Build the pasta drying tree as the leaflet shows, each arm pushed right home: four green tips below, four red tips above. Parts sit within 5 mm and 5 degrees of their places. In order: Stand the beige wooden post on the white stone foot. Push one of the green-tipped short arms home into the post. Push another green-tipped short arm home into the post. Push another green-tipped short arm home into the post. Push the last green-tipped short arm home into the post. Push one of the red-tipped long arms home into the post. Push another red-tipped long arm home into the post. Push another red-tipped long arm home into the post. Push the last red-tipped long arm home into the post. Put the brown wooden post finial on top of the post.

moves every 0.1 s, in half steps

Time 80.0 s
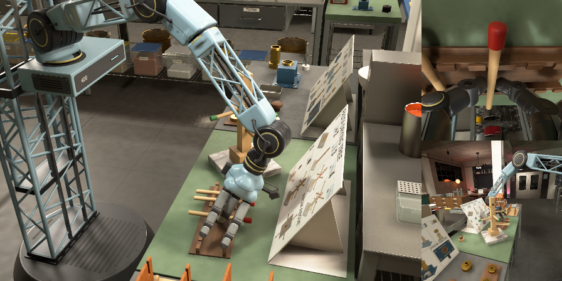C531 R504713502453588501481491402009t500482675i530618663m500514677r470612667e466576553

R496502502t500521490i500495504m500469483r500499500
Ri500495504r500497502
R498502499t500521490i500494504m500469483
R498502492t500520491i500493505r500501499
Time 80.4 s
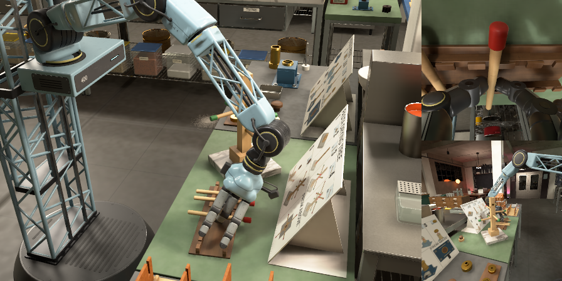C531 R503713502453588500482490402005t500484674i530615665m500513676r470607671e467576554

R496504483
R493504477i500492505e490516478
R493504470
R492504467
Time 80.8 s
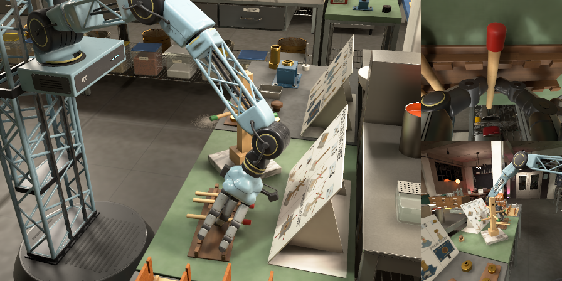C531 R502713498453588500482490402005t500484675i530613666m500512676r470603673e465577551

R494506468i500492505r500505497
R493506472
R495506478i500492505r500504497
R495506485
